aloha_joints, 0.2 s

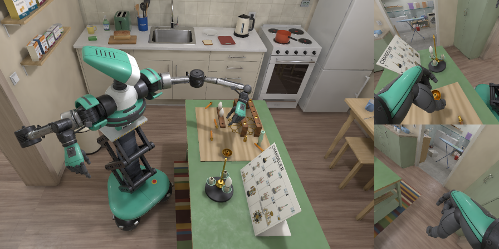R joints 117 112 -75 135 88 -89 55, 329 -397 379, 12 22 -97, 87 -49 -1, 42, tips 15 8 124, 15 86 125, 6 44 75, -10 40 66, -21 39 59. L joints 99 59 -97 41 140 -94 -50, 507 440 260, -35 -37 -86, -73 68 0, 33, tips 15 -14 124, 15 -79 125, 7 -44 74, -10 -40 66, -21 -39 59. Torso joints 291. Base. Camera 1080 -603 1278, -49 55 -68, 73 69 4
[1.728, 1.037, -1.696, 0.709, 2.445, -1.640, -0.873, 0.34, 0.015, -0.014, 0.124, 0.015, -0.079, 0.125, 0.007, -0.044, 0.074, -0.010, -0.040, 0.066, -0.021, -0.039, 0.059, 2.048, 1.963, -1.309, 2.355, 1.538, -1.555, 0.968, 0.44, 0.015, 0.008, 0.124, 0.015, 0.086, 0.125, 0.006, 0.044, 0.075, -0.010, 0.040, 0.066, -0.021, 0.039, 0.059, 0.291, 0.000, 0.000, 0.000]

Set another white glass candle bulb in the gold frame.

[1.734, 1.093, -1.692, 0.765, 2.439, -1.613, -0.844, 0.34, 0.016, -0.013, 0.124, 0.015, -0.080, 0.125, 0.007, -0.044, 0.074, -0.010, -0.040, 0.066, -0.021, -0.039, 0.059, 2.051, 1.966, -1.306, 2.360, 1.541, -1.558, 0.969, 0.44, 0.015, 0.008, 0.125, 0.015, 0.086, 0.125, 0.006, 0.044, 0.075, -0.010, 0.040, 0.066, -0.021, 0.039, 0.059, 0.291, 0.000, 0.000, 0.000]
